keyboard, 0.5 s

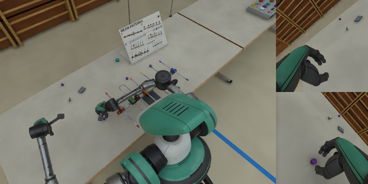R -251 1104 612, 1 100 -2, -84 2 55, 34, tips 15 22 124, 23 71 125, 6 71 125, -10 40 66, -22 39 59. L -484 920 419, 0 100 1, 67 0 -74, 28, tips 15 -25 124, 23 -68 126, 6 -69 125, -10 -40 66, -21 -39 59. Base. Camera 1157, -1 81 59, 100 2 0

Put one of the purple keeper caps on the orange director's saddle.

R> a1 f32 s1 x8 thumb 0 5 -1 index 0 -2 -1 middle 0 -1 0
